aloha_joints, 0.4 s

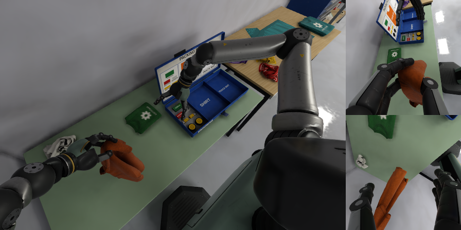R joints 119 54 -119 114 -52 24 -60, 509 -165 420, 4 46 -89, -81 -50 -30, 126, tips 0 -74 145, 23 73 146, 0 73 147, -23 73 146. L joints 81 71 -62 127 -59 17 151, 487 141 522, 26 -69 -67, -94 -4 -33, 0, tips 0 3 142, 23 12 140, 0 -10 150, -23 11 140. Torso joints 933. Base. Camera 191 115 1053, 38 -36 -85, -65 -76 3
[1.416, 1.233, -1.080, 2.225, -1.026, 0.297, 2.629, 0.00, 0.000, 0.003, 0.142, 0.023, 0.012, 0.140, 0.000, -0.010, 0.150, -0.023, 0.011, 0.140, 2.077, 0.938, -2.085, 1.984, -0.903, 0.421, -1.039, 1.00, 0.000, -0.074, 0.145, 0.023, 0.073, 0.146, 0.000, 0.073, 0.147, -0.023, 0.073, 0.146, 0.933, 0.000, 0.000, 0.000]

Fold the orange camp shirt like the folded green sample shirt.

[1.465, 1.191, -1.055, 2.192, -1.077, 0.324, 2.660, 0.00, 0.000, -0.015, 0.131, 0.023, 0.013, 0.140, 0.000, 0.014, 0.139, -0.023, 0.013, 0.140, 1.959, 0.944, -2.080, 1.947, -0.825, 0.401, -0.957, 1.00, 0.000, -0.075, 0.145, 0.023, 0.074, 0.147, 0.000, 0.074, 0.147, -0.023, 0.074, 0.146, 0.933, 0.000, 0.000, 0.000]
